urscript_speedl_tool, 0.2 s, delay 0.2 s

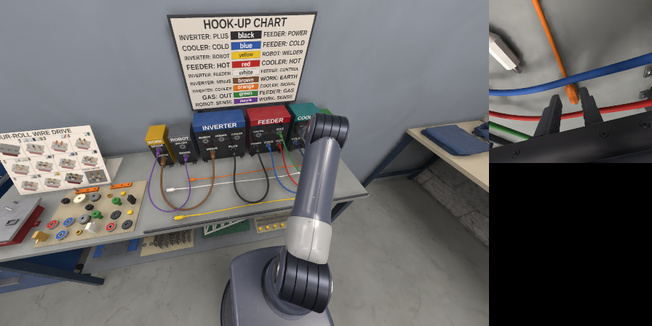R 387 677 631, 41 91 5, -12 0 99, 29. Base. Head -8 48. Camera 718, 0 74 67, 100 0 0

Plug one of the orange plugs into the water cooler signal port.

speedl(in_tool([-0.035, 0.002, 0.061, 0.00, 0.00, 0.00]), a=5)
rq_move(188)
set_base([0.000, 0.000, 0.00])
set_head([0.00, 0.00])
